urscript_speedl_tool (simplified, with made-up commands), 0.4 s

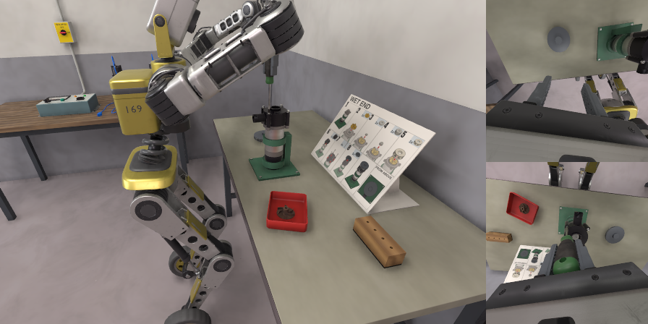R 86 166 905, 0 100 0, -52 0 86, 32. L 34 197 1194, 0 100 0, -14 0 -99, 58. Base. Camera 565, -1 49 87, 100 2 0

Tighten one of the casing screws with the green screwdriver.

right: speedl(in_tool([0.000, 0.000, 0.013, 0.00, 0.00, 1.43]), a=5)
right: rq_move(202)
left: speedl(in_tool([0.000, 0.000, 0.000, 0.00, 0.00, 0.00]), a=5)
left: rq_move(120)
set_base([0.000, 0.000, 0.000])
